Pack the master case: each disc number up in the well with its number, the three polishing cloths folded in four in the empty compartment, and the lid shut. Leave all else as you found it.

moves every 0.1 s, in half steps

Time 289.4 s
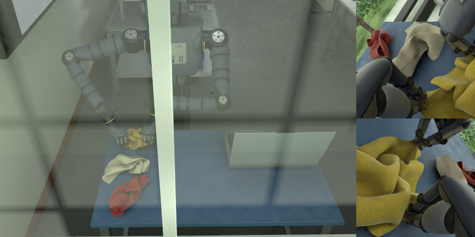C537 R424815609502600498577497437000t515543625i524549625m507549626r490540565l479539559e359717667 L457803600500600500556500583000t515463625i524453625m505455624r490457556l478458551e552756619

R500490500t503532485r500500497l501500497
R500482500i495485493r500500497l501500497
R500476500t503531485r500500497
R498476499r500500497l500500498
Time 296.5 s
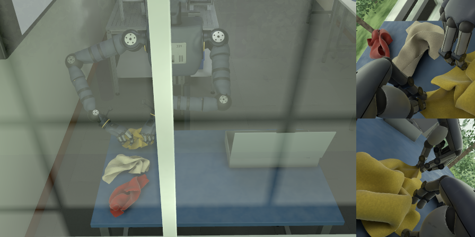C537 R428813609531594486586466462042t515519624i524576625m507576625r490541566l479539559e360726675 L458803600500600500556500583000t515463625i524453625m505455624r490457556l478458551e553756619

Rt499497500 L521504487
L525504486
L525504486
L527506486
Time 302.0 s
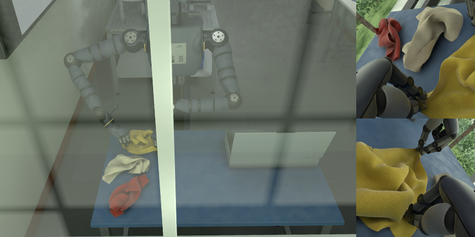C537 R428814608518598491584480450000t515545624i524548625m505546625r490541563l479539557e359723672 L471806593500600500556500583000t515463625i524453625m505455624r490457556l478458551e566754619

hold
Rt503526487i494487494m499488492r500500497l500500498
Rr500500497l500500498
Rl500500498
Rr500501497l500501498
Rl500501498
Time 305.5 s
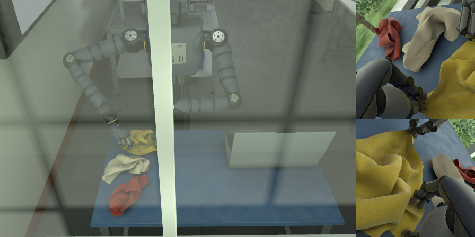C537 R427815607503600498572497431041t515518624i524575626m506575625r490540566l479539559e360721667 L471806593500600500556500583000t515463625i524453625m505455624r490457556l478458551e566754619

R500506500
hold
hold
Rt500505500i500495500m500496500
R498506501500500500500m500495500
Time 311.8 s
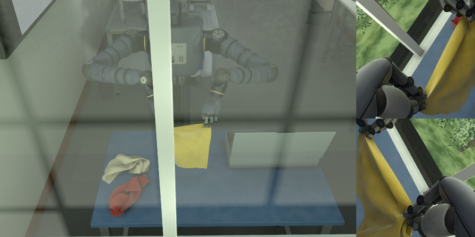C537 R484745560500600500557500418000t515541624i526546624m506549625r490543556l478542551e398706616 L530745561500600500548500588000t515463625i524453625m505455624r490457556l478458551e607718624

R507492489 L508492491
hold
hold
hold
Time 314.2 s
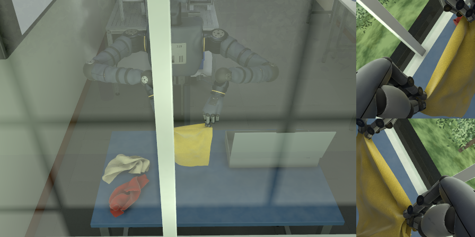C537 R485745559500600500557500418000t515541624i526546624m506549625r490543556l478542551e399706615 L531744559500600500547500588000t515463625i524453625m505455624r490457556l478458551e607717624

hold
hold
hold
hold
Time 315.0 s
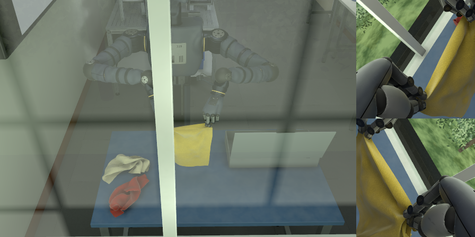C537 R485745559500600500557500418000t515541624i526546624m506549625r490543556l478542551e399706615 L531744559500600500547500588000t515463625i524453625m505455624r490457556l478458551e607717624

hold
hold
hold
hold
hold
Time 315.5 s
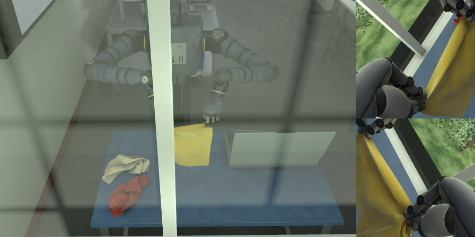C537 R485745559500600500557500418000t515541624i526546624m506549625r490543556l478542551e399706615 L531744559500600500547500588000t515463625i524453625m505455624r490457556l478458551e607717624

R500500492 L500500492
R501502483e507492496 L501502483
R502504472 L502504470500498500500
R501506462 L501506462
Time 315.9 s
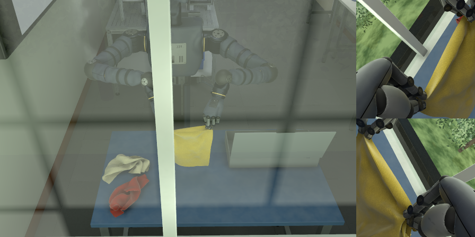C537 R485745554500600500557500418000t515541624i526546624m506549625r490543556l478542551e401705614 L531745555500600500547500588000t515463625i524453625m505455624r490457556l478458551e606718623

R502508451 L502506451500498500500
R504508443 L502508443500496500500
R502508439 L503508441
R501510441 L504510443498496501500
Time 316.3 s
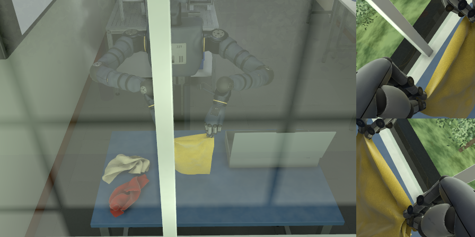C537 R486747542500600500557500418000t515541624i526546624m506549625r490543556l478542551e408706611 L531747543500600501545500589000t515463625i524453625m505455624r490457556l478458551e600718618

R502512451 L503512449
R503516461 L503516461
R503522474 L503522474500498500500
R502528487 L502528487
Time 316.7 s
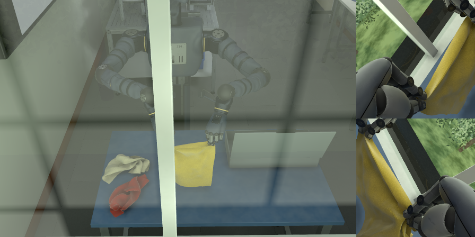C537 R487751534500600500557500418000t515541624i526546624m506549625r490543556l478542551e414708609 L532751535500600501543500590000t515463625i524453625m505455624r490457556l478458551e595720615

R501534504 L501534504
R499538519e483512507 L500538521
R499540532500498500500 L501540531
R501540537500496500500 L501540537
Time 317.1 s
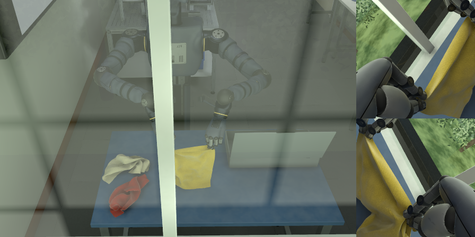C537 R487760539499600500558500419000t515541624i526546624m506549625r490543556l478542551e412712610 L532759539500600500543500590000t515463625i524453625m505455624r490457556l478458551e598723618

R501542544500494500500 L501542544
R500542548500494500500 L500542548
R499542551502494499500 L500542550e527512527
R501542552502492499500 L501540552
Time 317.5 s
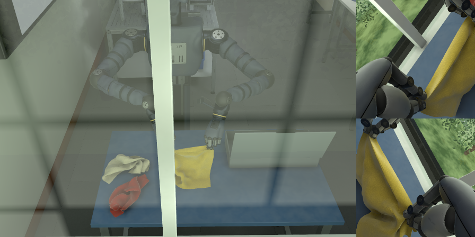C537 R487769549500600500562500421000t515541624i526546624m506549625r490543556l478542551e406717613 L532768550500600500543500590000t515463625i524453625m505455624r490457556l478458551e603727623

R501540552500492500500 L501540552
R501542552500494500500 L501542552
R501542552502494499500 L500542550
R500542550502494499500 L500542550
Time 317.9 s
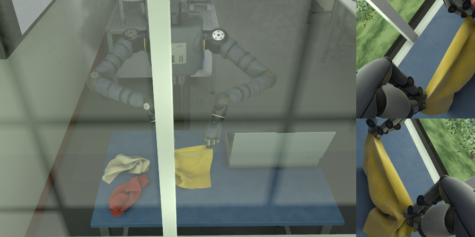C537 R487778560500600500566500425000t515541624i526546624m506549625r490543556l478542551e401722617 L532777561500600500543500590000t515463625i524453625m505455624r490457556l478458551e608730630

R500540550500492500500e481516514 L499542551
R500540550500492500500e480518516 L499542552
R501542552500494500500e484524517 L501542552
R500542550500494500500e484522517 L500542550
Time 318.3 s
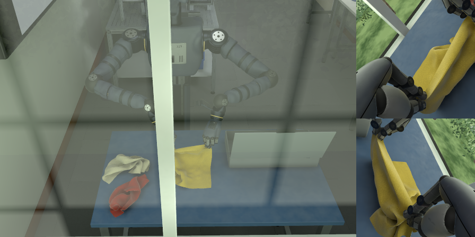C537 R487787571500600500569500428000t515541624i526546624m506549625r490543556l478542551e397726620 L532787572500600500543500590000t515463625i524453625m505455624r490457556l478458551e611734636

R499542552500492500500 L500542550
R499540552500492500500 L501540552
R501540552500492500500 L499540552
R501540552500492500500 L500540554
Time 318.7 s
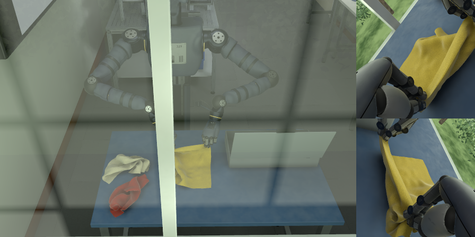C537 R487795582500600500574500432000t515541624i526546624m506549625r490543556l478542551e394732624 L532795583500600500543500590000t515463625i524453625m505455624r490457556l478458551e614737642

R499540552500492500500 L502540554e510510526
R500538554500492500500i494489495 L501538552e509508524
R501536552500492500500 L501536552e507510525
R500532550500490500500i495488494 L500532550e507512525
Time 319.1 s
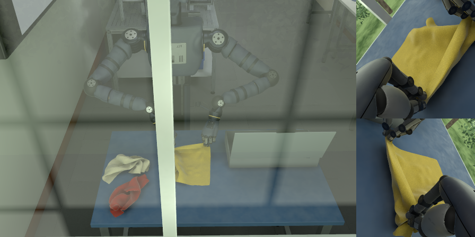C537 R487804593500600500577500437000t513542624i520547625m505549625r490543556l478542551e392737628 L532803594500600500543500590000t515463625i524453625m505455624r490457556l478458551e616739648

R499528546500490500500i498486493 L500528548e505512524
R499526544500492500500 L499526544e504510522
R500522542502492499500 L500522542e504508520
R501520539500490500500i496487494 L501520537e503508518
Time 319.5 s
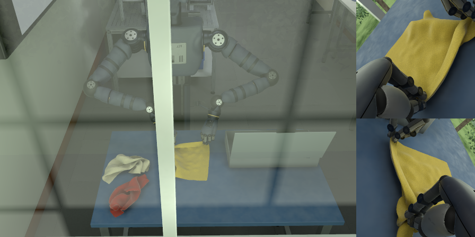C537 R487808602500600500581500441000t514542624i523547625m506549625r490543556l478542551e390741632 L532808603499600500543500590000t515463625i524453625m505455624r490457556l478458551e617742653

R500516534500492500500 L500516534e503506516
R500512527500494500500 L500514527e502504512
R500510521500494500500 L500510521
R500508515 L500506515
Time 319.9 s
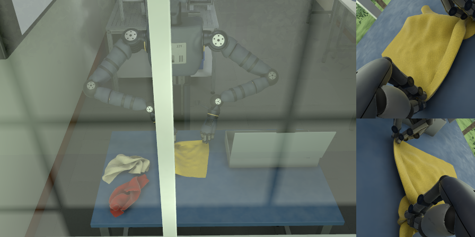C537 R487811608500600500584500446000t514542624i523547625m506549625r490543556l478542551e389742634 L532811609500600500543500590000t515463625i524453625m505455624r490457556l478458551e618743655

R500504506 L500502506
hold
hold
L500500500
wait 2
Rt505528487 Lm499511493
Rt504519491i498494497m500493495r500499502l500500501 Lt502477490i498506497m500504496r500501502l500501501
Rt502499498i501510501m501509499r500497504l501498503 Lt501496497i501490502m501487500r500502506l501501503
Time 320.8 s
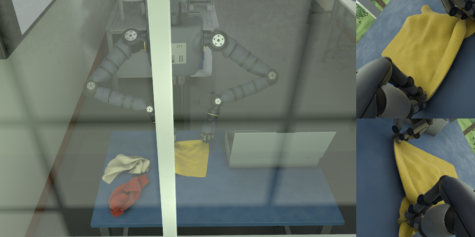C537 R487812609500600500584500446000t514542624i523547625m506549625r490543556l478542551e389743634 L532812609500600500543500590000t515463625i524452625m506455624r490457556l478458551e618743656

Rt501483500i501521501m500517500r500498508l501498507 Lt500512499i500481501m501477502r500502505l501503506
Rt501479501i501521501m500520501r500499505l500499504 Lt499517500i500480501m500481501r500502507l501501505
Rt500481501i499517499m500516501r500500503l500499502 Lt499517501i499483500m499483501r500501505l500501503
Rt500492500i499507499m500508500r500500502l500500502 Li499492499m500492500r500500504l500500502
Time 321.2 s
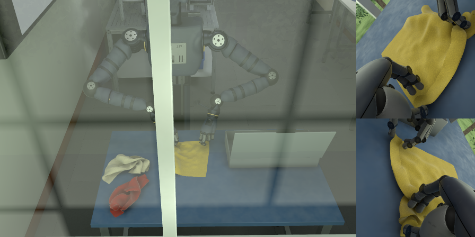C537 R487812609500600500584500446031t515524624i525569626m506569625r490541563l478540557e389743634 L532812609500600500543500590029t515476624i524431626m506432625r490460564l479461557e618743656

Rt500498500i499502500m500502500 Lt500502500m500496500r500500502l500500502
Rt500501500r500500502
Rr500500502l500500501 Ll501500502
hold
hold
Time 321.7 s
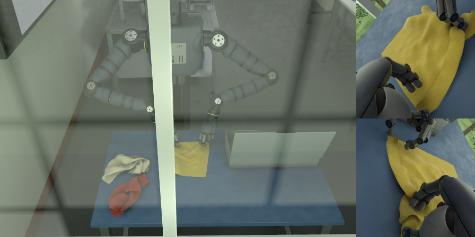C537 R487812609500600500584500446034t515522624i524571626m506572625r490540566l478539559e389743634 L532812609500600500543500590035t515478624i523428625m506428625r490460566l479461560e618743656

R499494502 L501494502
R499488502 L501488502
R496480501 L501482504
R496476499 L501476502
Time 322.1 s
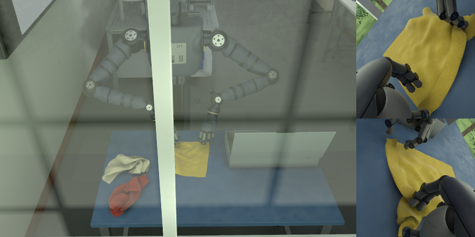C537 R486809609500600500584500446034t515522624i524571626m506572625r490540566l478539559e388742634 L532809610499600500543500590035t515478624i524428625m506428625r490460566l479461560e618742656

R494474493500506500500 L500472494500498500500
R492474486500512500500 L501474481499496498500
R488476474501518502500 L498478467500494500500
R489480464500524500500e502494493 L495482456500492500500
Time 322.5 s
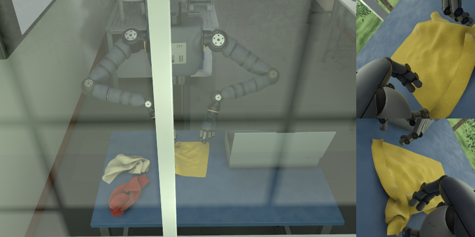C537 R484803605500600500578500438034t515522624i524571626m506572625r490540566l478539559e387740634 L532803605500600500540500592035t515478624i523428625m506428625r490460566l479461560e618741654

R491488455500532500500 L493486442500488500500
R488492447500538500500 L492492431500488500500
R488494445500540500500 L492494425500488500500
R487496443500540500500 L491494423500486500500e471506459
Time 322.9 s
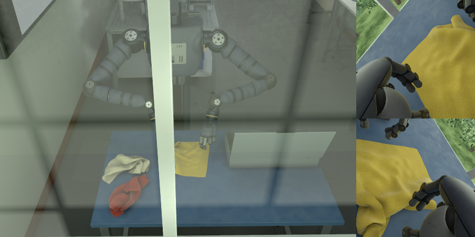C537 R482801593500600500558500419034t515522624i524571626m506572625r490540566l478539559e389741633 L531802590500600501532500595035t515478624i523428625m506428625r490460566l479461560e613743647

R487494443500540500500 L491492423498486501500
R487494443500540500500 L492494425498486501500
R488494445499540502500 L493494427500486500500
R488494445499538502500 L493494427499488498500
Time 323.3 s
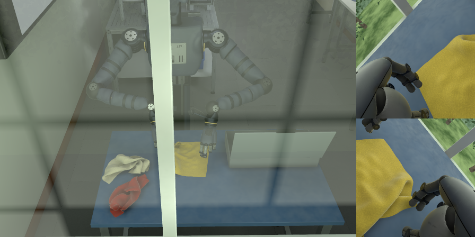C537 R479800581500600500531500405034t515522624i524571626m506572625r490540566l478539559e394744631 L529800574500600500521500598035t515478624i523428625m506428625r490460566l479461560e606745638

R489494451498534501500e524502482 L493494435499490498500
R490496461500528500500 L495494447500490500500
R493496471500520500500 L495496462498492501500
R496498480500514500500 L496496474498494501500
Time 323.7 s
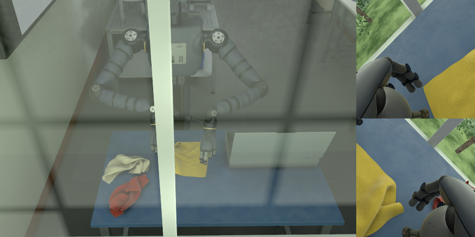C537 R477800573500600500513500401034t515522624i524571626m506572625r490540566l478539559e398744628 L528800563500600500515500599035t515478624i523428625m506428625r490460566l479461560e600746632

R499498490498508501500 L500498485
hold
R500500500
hold
R498502501500502500500t500499500i500501500m500501500 L501498502
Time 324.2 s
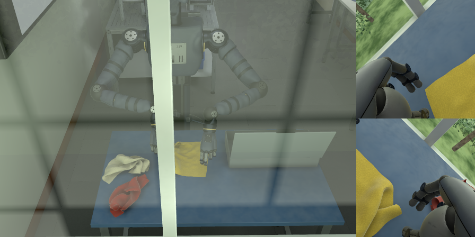C537 R477799572500600500511500401034t515522624i524571626m506572625r490540566l478539559e399745628 L528799562500600500514500599035t515478624i523428625m506428625r490460566l479461560e599746632

R501504502500506500500 L512494498
R504508501500512500500 L526488496
R509514502498522501500 L534484494e525478507
R511518501498528501500 L536484495
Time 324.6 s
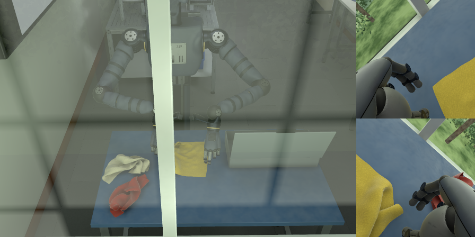C537 R478802573500600499498499400036t515522624i524572626m506572625r490540566l478539559e402747628 L533797561500600500514500599035t515478624i523428625m506428625r490460566l479461560e602744633

R511520501498530501500 L526488496
R509522502498530501500 L512492498
R511522501498530501500 L504498499
R511522501498530501500
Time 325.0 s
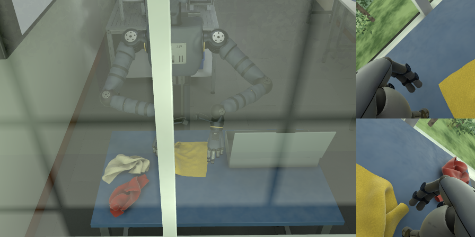C537 R480806572500600498476498403036t515522624i524572626m506572625r490540566l478539559e410753628 L536796561500600500514500599035t515478624i523428625m506428625r490460566l479461560e605742634

R509520502498528501500e535514498 L500500500
R507522502498522501500
R504522501498514501500
R502524501500508500500
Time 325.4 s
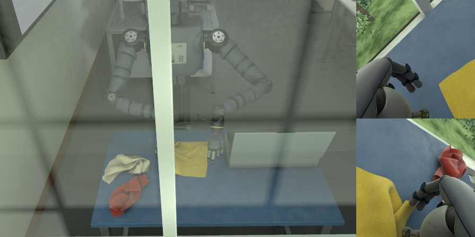C537 R482811573499600497463497407036t515522624i524572626m506572625r490540566l478539559e416756628 L536796561500600500514500599035t515478624i523428625m506428625r490460566l479461560e605742634

R500520500
R500516500
R500514500
R500510500
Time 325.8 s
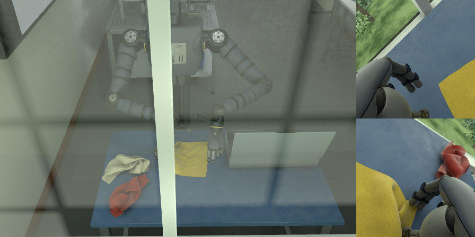C537 R482815573499600497461497408035t515522624i524572626m506572625r490540566l478539559e417757629 L536796561500600500514500599035t515478624i523428625m506428625r490460566l479461560e605742634

R500506500
R500506500
hold
Rt501499501
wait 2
R499508502t501505500i500494500m500495500
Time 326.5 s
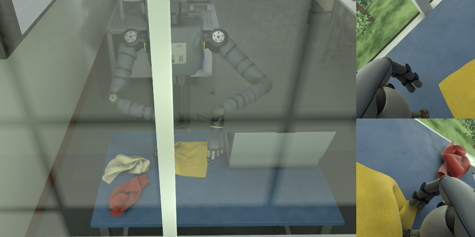C537 R482815573499600497462497408035t514522624i524572626m506572625r490540566l478539559e418757629 L536796561500600500514500599035t515478624i523428625m506428625r490460566l479461560e605742634

hold
Rt501505500i500494500m500495500
Rt501504500i500494500m500495500
Rt501504500i500494500m500495500
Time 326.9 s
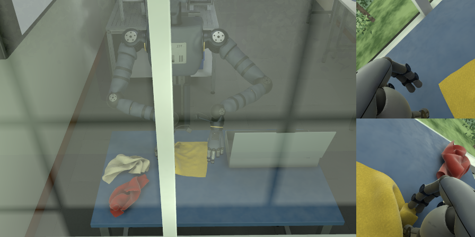C537 R482815573500600497462497408025t514526624i524565626m506566625r490540566l478539559e418757629 L536795561500600500514500599035t515478624i523428625m506428625r490460566l479461560e605742634

Rt501504500i500494500m500495500
Rt500504500i500494500m500495500
Rt500505500i500494500m500495500
R498508501501500502500i500494500m500495500
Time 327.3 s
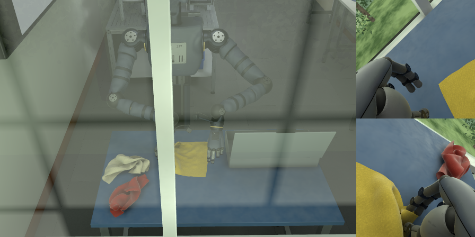C537 R482815573500600497462497408014t515530624i524558626m506560625r490540566l478539559e418757629 L536795561500600500514500599035t515478624i523428625m506428625r490460566l479461560e605742634

Rt500505500i500493499m500495500
Rt500505500i500493499m500495500
Rt500505500i500494499m500495500
Rt501505500i500495499m500495500
